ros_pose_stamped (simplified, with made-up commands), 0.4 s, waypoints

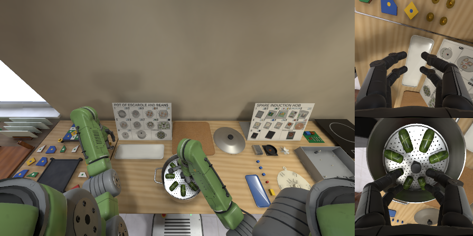R 298 -44 178, 0 0 -100, 90 43 0, 50, tips 19 -33 146, 18 33 146, -18 32 146, -18 -33 146. L 453 406 191, 0 0 -100, 98 21 0, 29, tips 19 22 146, 18 -23 146, -18 -22 146, -18 22 146. Base. Head 0 49. Camera 110 1 831, 65 0 -76, 0 -100 0
right_pose: {position: {x: 0.2983, y: -0.0444, z: 0.1781}, orientation: {x: -0.536, y: -0.844, z: 0.001, w: 0.001}}
right_gripper: {position: 0.0498}
right_thumb: {thumb_x: 0.0188, thumb_y: -0.0332, thumb_z: 0.1462}
right_index: {index_x: 0.0184, index_y: 0.0326, index_z: 0.1463}
right_middle: {middle_x: -0.0184, middle_y: 0.0324, middle_z: 0.1464}
right_ring: {ring_x: -0.0184, ring_y: -0.0330, ring_z: 0.1461}
left_pose: {position: {x: 0.4525, y: 0.4064, z: 0.1907}, orientation: {x: 0.630, y: 0.777, z: 0.000, w: 0.002}}
left_gripper: {position: 0.0289}
left_thumb: {thumb_x: 0.0186, thumb_y: 0.0223, thumb_z: 0.1465}
left_index: {index_x: 0.0184, index_y: -0.0225, index_z: 0.1464}
left_middle: {middle_x: -0.0184, middle_y: -0.0220, middle_z: 0.1461}
left_ring: {ring_x: -0.0184, ring_y: 0.0220, ring_z: 0.1463}
base: {forward: 0.0000, left: 0.0000, turn_left: 0.000}
head: {pan: 0.001, tilt: 0.861}

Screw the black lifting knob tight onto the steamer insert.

right_pose: {position: {x: 0.2984, y: -0.0373, z: 0.1884}, orientation: {x: -0.201, y: -0.980, z: -0.002, w: 0.004}}
right_gripper: {position: 0.0504}
right_thumb: {thumb_x: 0.0188, thumb_y: -0.0335, thumb_z: 0.1463}
right_index: {index_x: 0.0184, index_y: 0.0330, index_z: 0.1463}
right_middle: {middle_x: -0.0184, middle_y: 0.0327, middle_z: 0.1464}
right_ring: {ring_x: -0.0184, ring_y: -0.0335, ring_z: 0.1461}
left_pose: {position: {x: 0.4527, y: 0.4065, z: 0.1906}, orientation: {x: 0.630, y: 0.777, z: 0.000, w: 0.001}}
left_gripper: {position: 0.0290}
left_thumb: {thumb_x: 0.0185, thumb_y: 0.0224, thumb_z: 0.1465}
left_index: {index_x: 0.0184, index_y: -0.0223, index_z: 0.1463}
left_middle: {middle_x: -0.0184, middle_y: -0.0217, middle_z: 0.1460}
left_ring: {ring_x: -0.0184, ring_y: 0.0212, ring_z: 0.1463}
base: {forward: -0.0001, left: 0.0000, turn_left: 0.000}
head: {pan: -0.002, tilt: 0.861}
